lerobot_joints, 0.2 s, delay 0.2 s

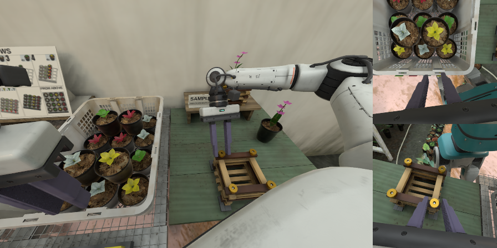R joints 101 58 -108 101 -56 99 -122, 319 -272 920, -55 16 -82, 29 96 0, 37. L joints 114 38 -82 125 119 -97 -104, 300 119 1049, 0 1 -100, -24 -97 -1, 35. Torso joints 329. Base. Camera 144 -38 1303, 65 -33 -68, -45 -89 0
{"right_j1.pos": 100.7, "right_j2.pos": 58.5, "right_j3.pos": -107.7, "right_j4.pos": 101.2, "right_j5.pos": -56.5, "right_j6.pos": 99.5, "right_j7.pos": -121.8, "right_grip.pos": 29, "left_j1.pos": 114.2, "left_j2.pos": 37.6, "left_j3.pos": -82.0, "left_j4.pos": 124.9, "left_j5.pos": 118.9, "left_j6.pos": -97.3, "left_j7.pos": -103.7, "left_grip.pos": 27, "t1.pos": 328.7, "forward.pos": 0.0, "left.pos": 0.0, "turn_left.pos": 0.0}

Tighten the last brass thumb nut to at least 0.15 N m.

{"right_j1.pos": 103.1, "right_j2.pos": 57.5, "right_j3.pos": -106.9, "right_j4.pos": 109.7, "right_j5.pos": -64.6, "right_j6.pos": 98.3, "right_j7.pos": -127.1, "right_grip.pos": 29, "left_j1.pos": 114.0, "left_j2.pos": 37.7, "left_j3.pos": -82.1, "left_j4.pos": 125.1, "left_j5.pos": 118.6, "left_j6.pos": -97.1, "left_j7.pos": -103.7, "left_grip.pos": 27, "t1.pos": 330.4, "forward.pos": 0.0, "left.pos": 0.0, "turn_left.pos": 0.0}
